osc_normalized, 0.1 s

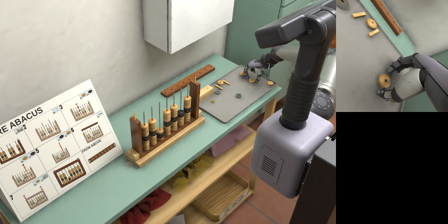R 498 -505 22, 0 0 -100, 100 0 0, 36, tips 12 15 105, 20 63 106, 6 64 105, -9 34 55. Base. Camera -266 753 1086, 54 -52 -66, -69 -72 0

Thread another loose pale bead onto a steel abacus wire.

[0.000, 0.000, 0.000, 0.000, 0.000, 0.000, 0.12, 0.000, 0.000, 0.000, 0.000, 0.000, 0.000, 0.000, 0.000, 0.000, 0.000, 0.000, 0.000, 0.000, 0.000, 0.000]
